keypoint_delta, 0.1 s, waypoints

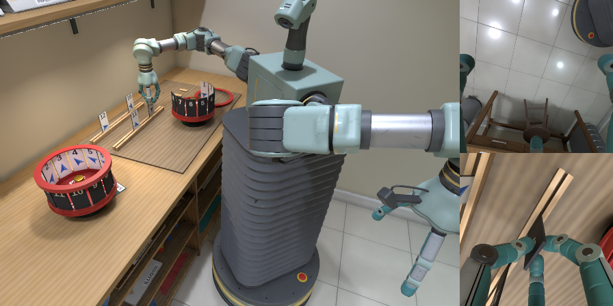R -351 654 1244, 0 100 0, 94 0 -33, 13, tips 0 -12 147, 13 7 147, -14 8 146. L 328 419 295, 0 100 0, -43 0 90, 142, tips 0 82 147, 71 -41 147, -71 -41 147. Base. Camera 759, 2 61 79, 100 -3 0

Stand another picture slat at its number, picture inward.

R500500500505500498495500502t500503500i497498500m503499500 L501500500499500500499500500 B500500500
